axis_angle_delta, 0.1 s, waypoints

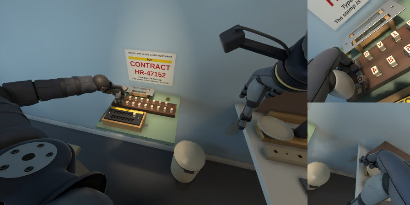R 424 -38 1128, 0 0 -100, 100 0 0, 96, tips 15 -12 123, 21 106 124, 4 106 125, -13 107 122, -28 104 102. L 491 496 846, 0 0 -100, -95 -31 0, 3, tips 15 -33 124, 16 -59 125, 6 -44 72, -10 -40 64, -21 -39 58. Camera 121 43 1352, 62 38 -69, 52 -85 0

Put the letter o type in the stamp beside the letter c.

right position: 0.0 0.0 0.0
left position: 0.0 0.0 0.1; rotation: 0.77 -0.57 0.28 0.4; gripper: 0.1; thumb: 0.1 -0.6 -0.2; index: 0.1 0.4 -0.1; middle: 0.0 0.0 -0.3; ring: 0.0 0.0 -0.3; little: 0.0 0.0 -0.2
